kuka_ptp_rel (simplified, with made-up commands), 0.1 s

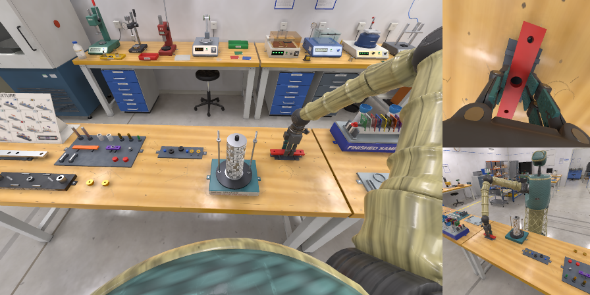R joints 125 46 5 94 -55 -36 118, 687 -567 46, 0 0 -100, -96 29 0, 36. Torso joints 712. Base. Head -15 46. Camera 129 -23 781, 67 -18 -72, -26 -97 0

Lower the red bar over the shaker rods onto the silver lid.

PTP_REL {A1 2.23, A2 0.07, A3 -0.21, A4 1.26, A5 -0.47, A6 -1.30, A7 0.86}
GRIP(20.4)
